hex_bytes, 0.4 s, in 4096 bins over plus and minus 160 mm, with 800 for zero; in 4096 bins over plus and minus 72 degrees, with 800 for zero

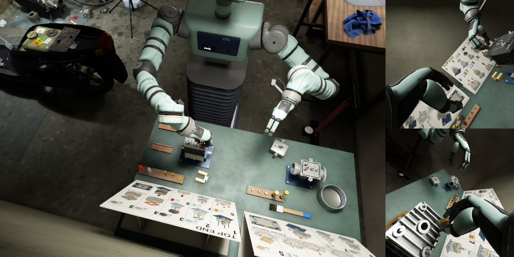R 25 761 340, 0 100 0, 96 0 -28, 10, tips 13 28 104, 20 52 105, 5 50 105. L 263 727 372, -22 90 -37, 46 43 78, 37, tips 12 -14 105, 17 -64 105, 4 -64 106. Base. Camera 969, -1 89 46, 100 1 0

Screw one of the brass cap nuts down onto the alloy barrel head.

8047F47FD804802A73EF380182A7F98027E08038007E87F68038007FF8008008008A3800800800800800800800800800800800800
